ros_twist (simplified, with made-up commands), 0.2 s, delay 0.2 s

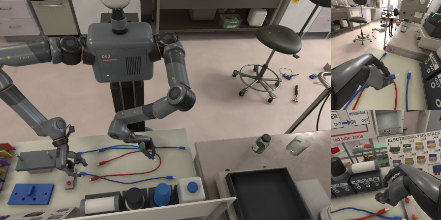R 484 -228 1001, 28 62 -73, 90 -43 -1, 19, tips 26 20 124, 26 72 125, 6 40 65, -13 38 59. L 420 91 942, 59 26 -76, 56 -82 15, 0, tips 26 -39 124, 25 -63 126, 6 -40 65, -13 -38 59. Base. Camera 918 36 1937, -61 14 -78, 15 99 6

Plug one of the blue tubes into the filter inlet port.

right_twist: {linear: {x: 0.000, y: 0.000, z: 0.000}, angular: {x: 0.00, y: 0.00, z: 0.00}}
right_gripper: {position: 0.019}
right_thumb: {thumb_x: 0.000, thumb_y: 0.000, thumb_z: 0.000}
right_index: {index_x: 0.000, index_y: 0.000, index_z: 0.000}
right_middle: {middle_x: 0.000, middle_y: 0.000, middle_z: 0.000}
right_ring: {ring_x: 0.000, ring_y: 0.000, ring_z: 0.000}
left_twist: {linear: {x: 0.109, y: 0.004, z: -0.028}, angular: {x: -0.14, y: -0.05, z: -0.68}}
left_gripper: {position: 0.000}
left_thumb: {thumb_x: 0.000, thumb_y: 0.000, thumb_z: 0.000}
left_index: {index_x: 0.000, index_y: 0.000, index_z: 0.000}
left_middle: {middle_x: 0.000, middle_y: 0.000, middle_z: 0.000}
left_ring: {ring_x: 0.000, ring_y: 0.000, ring_z: 0.000}
cmd_vel: {linear: {x: 0.000, y: 0.000}, angular: {z: 0.00}}
